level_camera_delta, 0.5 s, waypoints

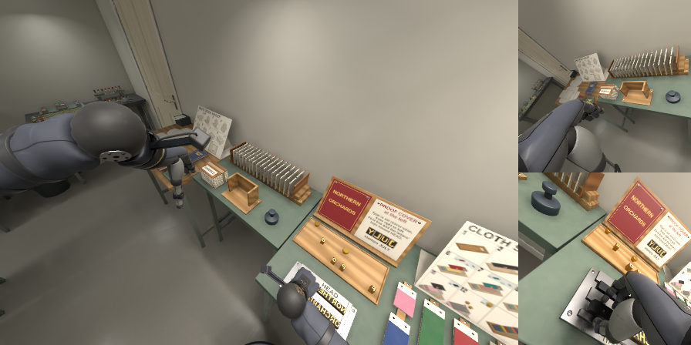R 141 723 212, 0 100 0, 68 0 73, 16, tips 15 26 124, 15 70 125, 7 43 74, -10 40 65, -21 39 58. L -182 298 307, 0 100 0, 10 0 -100, 96, tips 15 12 123, 21 -106 124, 4 -106 125, -13 -107 122, -28 -104 102. Base. Camera 1617, 0 65 76, 100 0 0

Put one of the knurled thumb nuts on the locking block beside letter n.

R500476500501500500506t500495500i500503501m500500500r500500500l500500501 L500499500 B501500500
